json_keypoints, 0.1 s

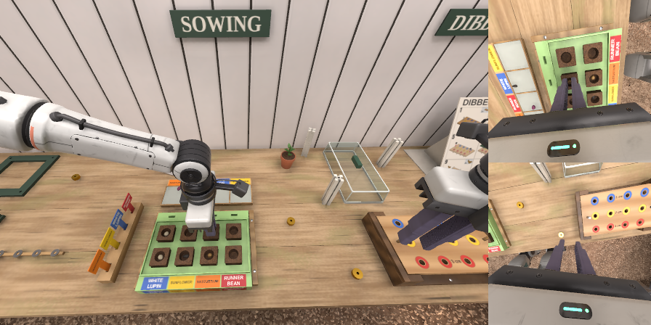R 299 -330 195, 0 0 -100, -28 -96 0, 27. L 382 89 63, 0 0 -100, -100 -3 0, 10. Base. Head 0 46. Camera 151 0 560, 69 0 -72, 0 -100 0
{"right": {"points": [299.3, -329.8, 315.1, 305.7, -307.3, 195.0, 292.7, -352.7, 195.1]}, "left": {"points": [382.4, 89.1, 183.5, 367.0, 88.9, 63.5, 397.1, 89.8, 63.4]}, "base": [0.0, 0.0, 0.000], "head": [-0.001, 0.802]}

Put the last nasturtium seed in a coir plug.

{"right": {"points": [299.1, -329.8, 315.1, 305.7, -307.4, 195.0, 292.7, -352.8, 195.1]}, "left": {"points": [382.5, 90.6, 183.5, 368.4, 90.4, 63.5, 395.7, 91.3, 63.4]}}
